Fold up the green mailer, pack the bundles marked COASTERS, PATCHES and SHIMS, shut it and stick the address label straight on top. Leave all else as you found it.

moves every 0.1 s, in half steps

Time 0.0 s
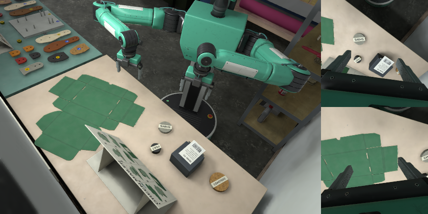C550 R477692471500600500593500463110e433651552 L556671423500600500593499463110e647629416

R503498500 L503498500
R503492500 L504494502
R503480500e500484497 L504482502e497484500
R502464503e500466497 L503464500e497468500
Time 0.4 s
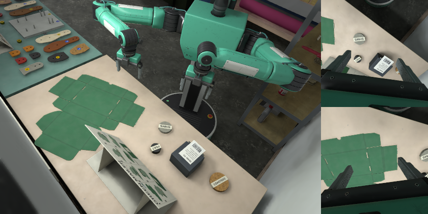C550 R477689470501600500593499463110e433649552 L556668422501600500593499462110e647627416

R502450503e500456497 L501450502e497458500
R504446502e501456494 L502446503e497456500
R503452500e501456494 L504452502e497458500
R503456500e499458496 L503456500e499460498
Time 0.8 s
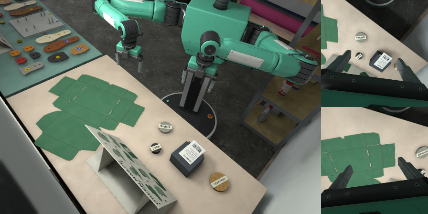C550 R477679471501600500593499463110e433640552 L556657423501600500593499463110e647617416

R501456502e500458497 L503456500e497460500
R502456503e500460497 L503458500e497460500
R504464502e500462497 L504464502e499464498
R503478500e500470497 L504478502e499474498
